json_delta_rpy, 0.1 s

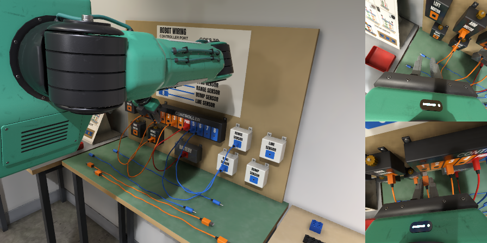R 627 137 999, 57 0 -82, 0 -100 0, 15. L 507 310 1029, 56 18 -81, 30 -95 -1, 22. Base. Camera -146 -589 1385, 75 57 -35, 62 -79 5

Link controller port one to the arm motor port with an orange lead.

{"right": {"position": {"x": 2.0, "y": 0.3, "z": -0.8}, "grip": 0.00}}
